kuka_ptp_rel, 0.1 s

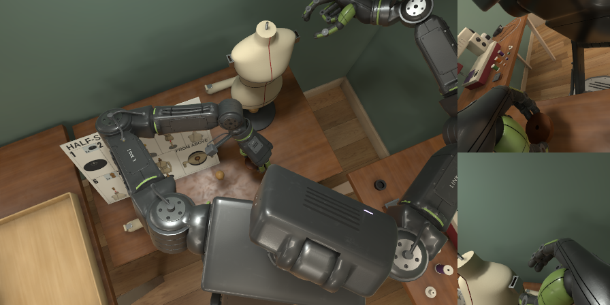R joints 92 35 -82 69 141 -55 11, 568 -40 433, -43 75 -50, 87 50 0, 42, tips 15 18 124, 23 75 125, 7 75 125, -10 40 66, -21 39 59. L joints 61 44 -81 124 94 -67 -50, 264 60 159, 0 0 -100, 54 84 0, 42, tips 14 -17 124, 24 -75 125, 6 -73 125, -10 -42 56, -22 -42 51. Torso joints 466. Base. Camera 36 95 1109, 25 5 -97, 13 -99 -1

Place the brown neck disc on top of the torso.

R: GRIP(42.3)
L: PTP_REL {A1 2.75, A2 -0.78, A3 2.29, A4 -0.88, A5 1.78, A6 -1.03, A7 4.31}
L: GRIP(27.5)
